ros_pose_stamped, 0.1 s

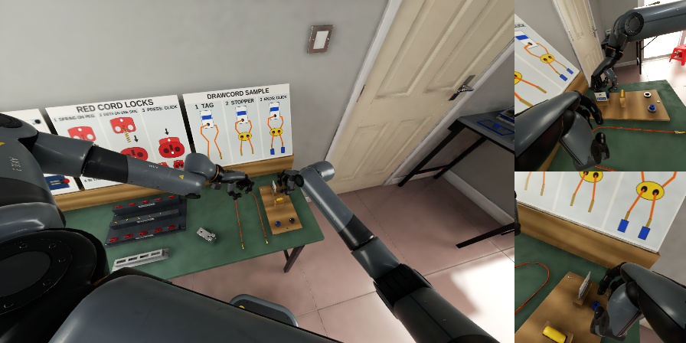R 588 25 829, -25 26 -93, 88 47 -10, 9, tips 17 28 108, 25 64 109, 6 43 74, -13 40 66. L 474 169 892, -17 -29 -94, -85 53 -1, 5, tips 18 -31 108, 25 -61 109, 6 -44 75, -13 -40 67. Base. Head 15 49. Camera 126 20 1455, 64 17 -75, 26 -97 0
right_pose: {position: {x: 0.5876, y: 0.0250, z: 0.8292}, orientation: {x: -0.513, y: -0.838, z: -0.047, w: 0.177}}
right_gripper: {position: 0.0089}
right_thumb: {thumb_x: 0.0171, thumb_y: 0.0282, thumb_z: 0.1076}
right_index: {index_x: 0.0255, index_y: 0.0639, index_z: 0.1091}
right_middle: {middle_x: 0.0056, middle_y: 0.0434, middle_z: 0.0743}
right_ring: {ring_x: -0.0131, ring_y: 0.0399, ring_z: 0.0661}
left_pose: {position: {x: 0.4745, y: 0.1693, z: 0.8918}, orientation: {x: 0.477, y: -0.862, z: 0.087, w: 0.146}}
left_gripper: {position: 0.0050}
left_thumb: {thumb_x: 0.0176, thumb_y: -0.0312, thumb_z: 0.1076}
left_index: {index_x: 0.0253, index_y: -0.0614, index_z: 0.1093}
left_middle: {middle_x: 0.0056, middle_y: -0.0440, middle_z: 0.0752}
left_ring: {ring_x: -0.0131, ring_y: -0.0403, ring_z: 0.0668}
base: {forward: 0.0000, left: 0.0000, turn_left: 0.000}
head: {pan: 0.260, tilt: 0.850}

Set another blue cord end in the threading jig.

right_pose: {position: {x: 0.5851, y: 0.0274, z: 0.8170}, orientation: {x: -0.514, y: -0.838, z: -0.048, w: 0.177}}
right_gripper: {position: 0.0090}
right_thumb: {thumb_x: 0.0170, thumb_y: 0.0284, thumb_z: 0.1076}
right_index: {index_x: 0.0256, index_y: 0.0638, index_z: 0.1091}
right_middle: {middle_x: 0.0056, middle_y: 0.0434, middle_z: 0.0742}
right_ring: {ring_x: -0.0133, ring_y: 0.0399, ring_z: 0.0659}
left_pose: {position: {x: 0.4744, y: 0.1692, z: 0.8918}, orientation: {x: 0.478, y: -0.862, z: 0.087, w: 0.146}}
left_thumb: {thumb_x: 0.0175, thumb_y: -0.0311, thumb_z: 0.1076}
left_index: {index_x: 0.0252, index_y: -0.0615, index_z: 0.1094}
left_middle: {middle_x: 0.0056, middle_y: -0.0440, middle_z: 0.0753}
left_ring: {ring_x: -0.0131, ring_y: -0.0401, ring_z: 0.0673}
base: {forward: -0.0001, left: 0.0000, turn_left: 0.000}
